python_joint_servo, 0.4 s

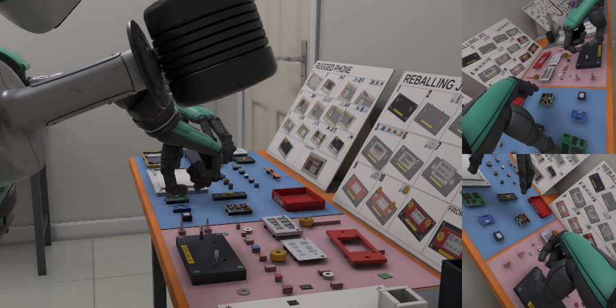R joints 131 15 -97 121 67 -74 88, 427 113 80, 3 1 -100, 91 41 3, 5, tips 17 32 106, 18 62 108, 6 44 75, -10 40 66, -22 39 60. L joints 113 97 -90 111 132 -61 -44, 478 321 89, 0 -30 -96, -63 75 -23, 96, tips 15 12 123, 21 -106 124, 4 -106 125, -13 -107 122, -28 -104 102. Torso joints 97. Base. Camera 276 -734 335, 24 95 -21, 97 -25 0
right.servo_j([2.278, 0.254, -1.695, 2.108, 1.166, -1.299, 1.544])
right.gripper.move(0.005)
right.move_thumb(0.017, 0.032, 0.106)
right.move_index(0.018, 0.062, 0.108)
right.move_middle(0.006, 0.044, 0.075)
right.move_ring(-0.010, 0.040, 0.066)
right.move_little(-0.022, 0.039, 0.060)
left.servo_j([1.976, 1.694, -1.570, 1.934, 2.307, -1.057, -0.765])
left.gripper.move(0.096)
left.move_thumb(0.015, 0.012, 0.123)
left.move_index(0.021, -0.106, 0.124)
left.move_middle(0.004, -0.106, 0.125)
left.move_ring(-0.013, -0.107, 0.122)
left.move_little(-0.028, -0.104, 0.102)
torso.move(0.097)
base.move(0.000, 0.000, 0.000)

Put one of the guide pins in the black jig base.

right.servo_j([2.205, 0.147, -1.780, 2.045, 1.035, -1.219, 1.574])
right.gripper.move(0.006)
right.move_ring(-0.010, 0.039, 0.066)
right.move_little(-0.021, 0.039, 0.059)
left.servo_j([1.974, 1.692, -1.573, 1.934, 2.306, -1.054, -0.766])
torso.move(0.098)
